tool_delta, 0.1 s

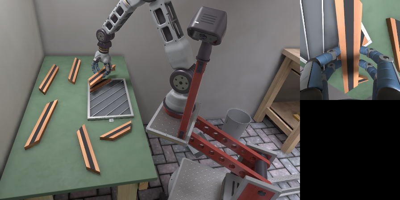R -228 680 1162, -13 99 6, -92 -14 36, 39, tips 18 -27 146, 18 28 146, -18 28 146, -18 -27 146. Base. Camera 767, 6 59 80, 99 -11 0

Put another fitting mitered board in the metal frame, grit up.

R528464502498498514485t500523492i500468487m500468487r500533487 B500500500
